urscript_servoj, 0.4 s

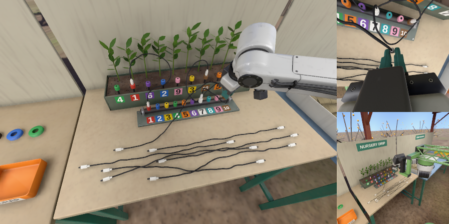R joints 62 86 -97 119 64 -85 35, 860 -121 173, 29 -16 -94, 37 -89 27, 11. Torso joints 460. Base. Head -12 50. Camera 518 179 537, 63 -13 -77, -21 -98 0
servoj([1.0848, 1.5075, -1.6940, 2.0798, 1.1186, -1.4825, 0.6140])
rq_move(225)
set_torso([0.460])
set_base([0.000, 0.000, 0.0000])
set_head([-0.2085, 0.8724])

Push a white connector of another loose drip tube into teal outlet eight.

servoj([1.1195, 1.3377, -1.7386, 2.0066, 0.8747, -1.2933, 0.7948])
rq_move(254)
set_torso([0.459])
set_base([0.000, 0.000, 0.0005])
